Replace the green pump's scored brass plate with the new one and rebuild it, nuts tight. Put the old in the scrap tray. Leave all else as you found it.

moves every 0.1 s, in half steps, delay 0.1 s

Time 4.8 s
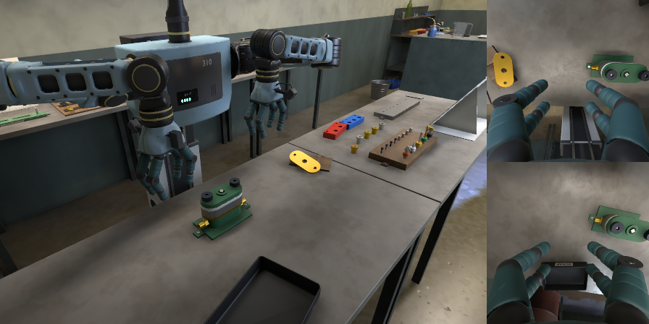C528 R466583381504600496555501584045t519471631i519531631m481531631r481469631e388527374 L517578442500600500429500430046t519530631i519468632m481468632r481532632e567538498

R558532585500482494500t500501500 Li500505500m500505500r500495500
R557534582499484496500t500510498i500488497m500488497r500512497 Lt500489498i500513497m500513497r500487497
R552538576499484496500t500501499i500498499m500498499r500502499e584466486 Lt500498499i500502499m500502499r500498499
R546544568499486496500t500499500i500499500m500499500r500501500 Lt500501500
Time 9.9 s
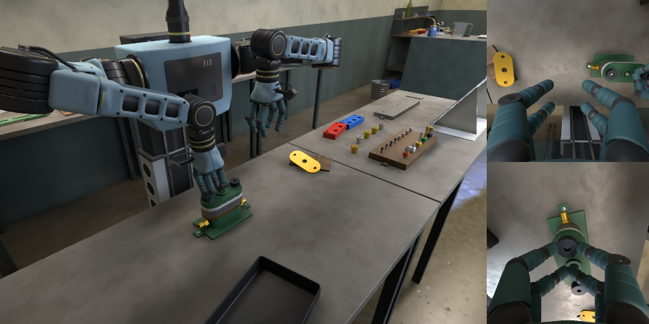C528 R481607408508599507432500573021t519481630i519518630m481505626r481495626e415525368 L517578442500600500429500430038t519527631i519473631m481473631r481527631e567538498

R479496514500354500500e504504499
R478496510500356500500
R477496506499356502500
R479496502499356502500
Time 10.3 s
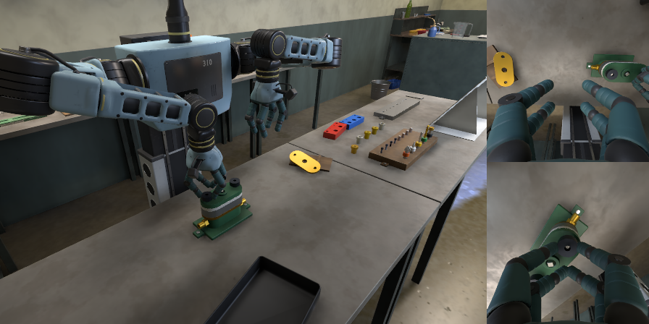C528 R477607410500599511400500496021t519481630i519518630m481505626r481495626e415526368 L517578442500600500429500430038t519527631i519473631m481473631r481527631e567538498

R480496496499354502500e509502497
R481496492502354501500e510496501
R485496489500354500500
R487496488500354500500
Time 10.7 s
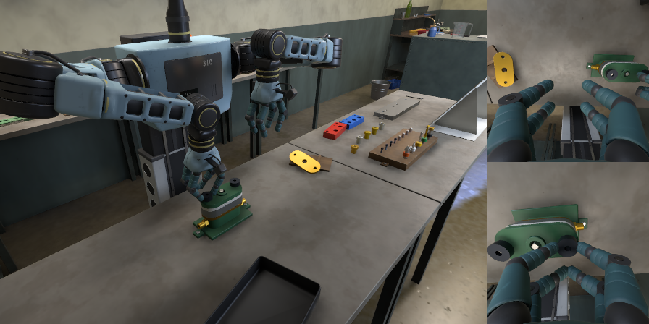C528 R474607408491599507437500422021t519482630i519518630m481505626r481495626e417526368 L517578442500600500429500430038t519527631i519473631m481473631r481527631e567538498

R492496485500354500500
R496496484499354502500e510496501
R500496485499354502500e508496500
R504496487500354500500e506496502
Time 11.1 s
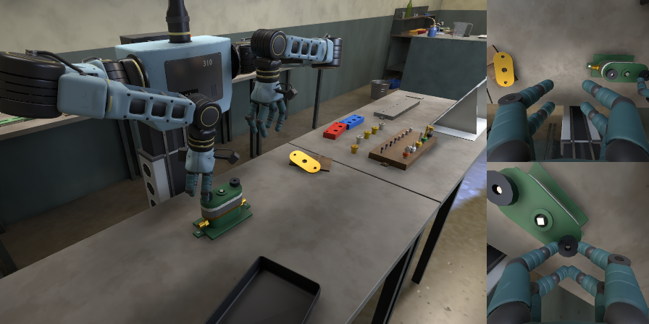C528 R473607404489599498518500402021t519482630i519519631m481505626r481495626e418526368 L517578442500600500429500430038t519527631i519473631m481473631r481527631e567538498

R510498488500354500500e500498500
R512498489500354500500e499498502
R514496494500354500500e498500501
R518496497499354502500e494500498
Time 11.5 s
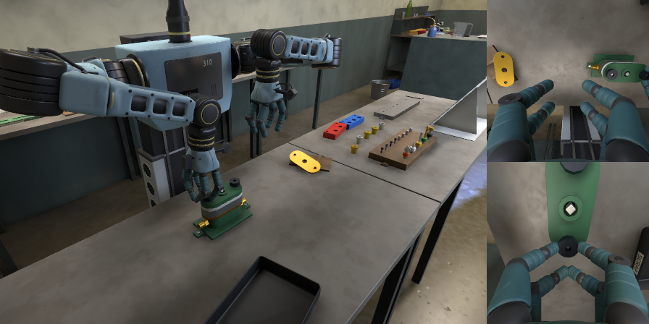C528 R475607401495599490586500449021t519482630i519519631m481505626r481495626e418526368 L517578442500600500429500430038t519527631i519473631m481473631r481527631e567538498

R518498501501354502500e492502498
R517498505502360501500t500522490i500465480m500479486r500521486e495502503
R512498508500394500500t500508497i500487495m500492496r500508496
R506498506500436500500t500499500i500501500m500501500r500499500
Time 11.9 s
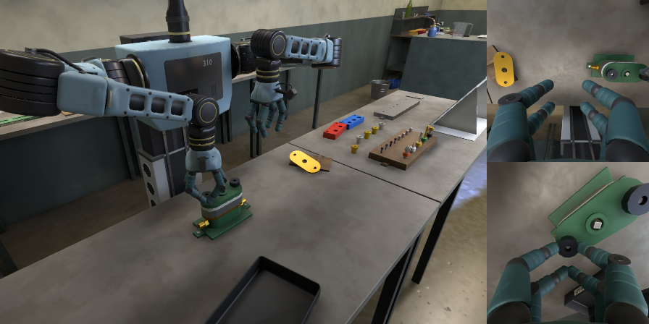C528 R479607401503599490595500530021t519482630i519519631m481505626r481495626e417526368 L517578442500600500429500430038t519527631i519473631m481473631r481527631e567538498

R503498505500478500500t500497500i500503500m500503500r500497500
R497498503500510500500t500495500i500505500m500505500r500495500
R491498501500556500500t500493501i500506500m500512503r500488503
R486498498500598500500t500494501i500504500m500514504r500486504
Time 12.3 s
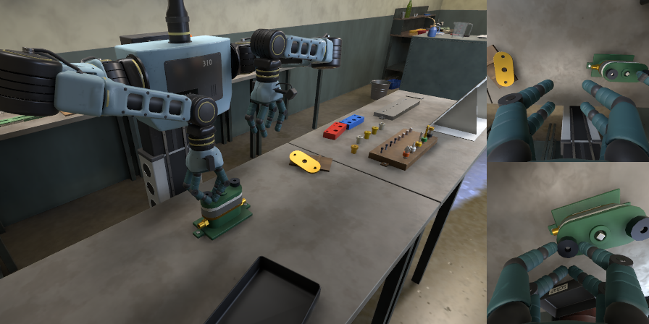C528 R479606402504599490591500542029t519477630i519523631m481509626r481491626e416526368 L517578442500600500429500430038t519527631i519473631m481473631r481527631e567538498

R482498499500628500500t500498501i500502500m500513504r500487504e510498501
R479500502498640499500m500509502r500491502e510496501
R479498508498642499500m500506501r500494501e510498501
R481498513498642499500e508500500
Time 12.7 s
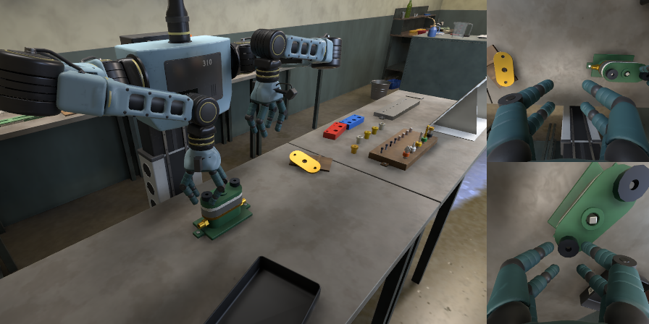C528 R476606401497599489595500470036t519474631i519526631m481523630r481477630e418526368 L517578442500600500429500430038t519527631i519473631m481473631r481527631e567538498

R485498516500642500500m500502501r500498501e504502499
R488500519500642500500e502504499
R490500520500642500500e500504500
R494500521500642500500e499502502
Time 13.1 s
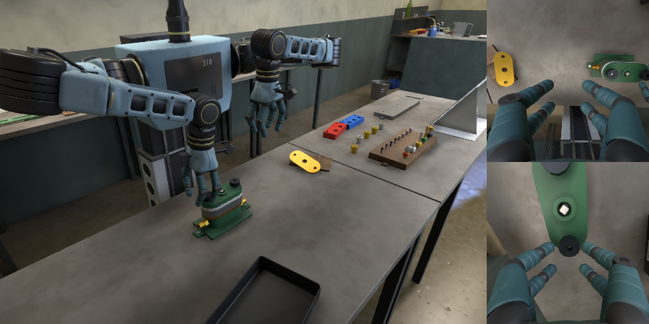C528 R473606404490599495540500409035t519474631i519526631m481525631r481475631e418526368 L517578442500600500429500430038t519527631i519473631m481473631r481527631e567538498

R499498523500642500500
R504498522500642500500
R508498521498642499500
R511500518498644499500e494500500
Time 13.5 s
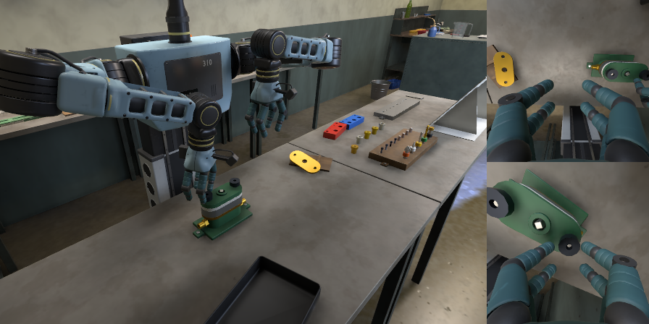C528 R473606408490599505458500409035t519474631i519526631m481525631r481475631e417527368 L517578442500600500429500430038t519527631i519473631m481473631r481527631e567538498

R514500515498644499500e494496500
R515500511500642500500e493492502
R519500508500642500500
R520500504500642500500
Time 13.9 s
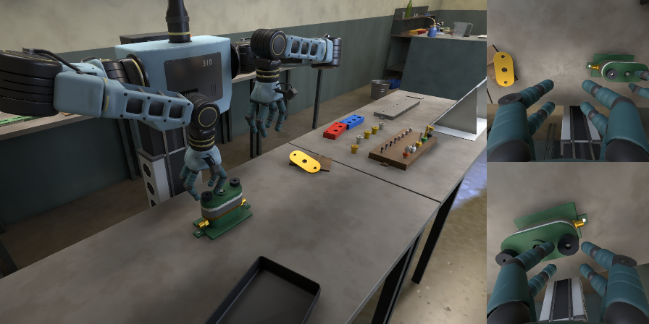C528 R476606410496599510404499472035t519474631i519526631m481525631r481475631e416526368 L517578442500600500429500430038t519527631i519473631m481473631r481527631e567538498

R519498499498642499500
R518498495498642499500e498494501
R516498490499642498500e497490503
R512500487501642498500e499490504
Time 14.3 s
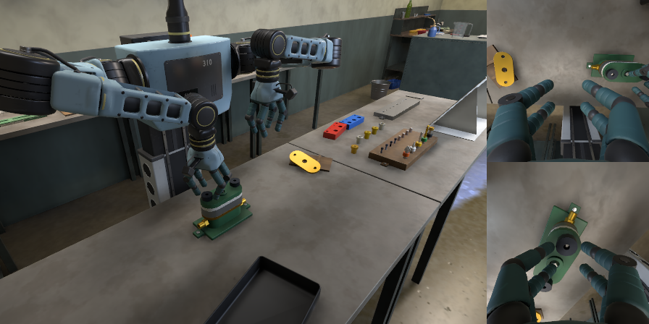C528 R480606409505599509415500553035t519474631i519526631m481525631r481475631e415525368 L517578442500600500429500430038t519527631i519473631m481473631r481527631e567538498

R509500484501642498500
R507498483500644500500
R503498482500644500500
R499498483500636500500t500506500i500494500m500495500r500505500e511492503
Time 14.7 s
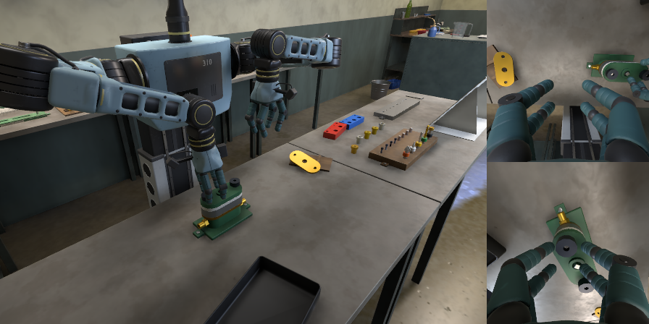C528 R482606406510599502484500599035t519474631i519526631m481525631r481475631e415524368 L517578442500600500429500430038t519527631i519473631m481473631r481527631e567538498

R497500489498600499500t500511500i500489500
R495500494498560499500t500505500i500490500m500495500r500505500
R498500499500526500500t500499500i500495500m500495500r500505500
Rt500499499i500501500m500495500r500505500
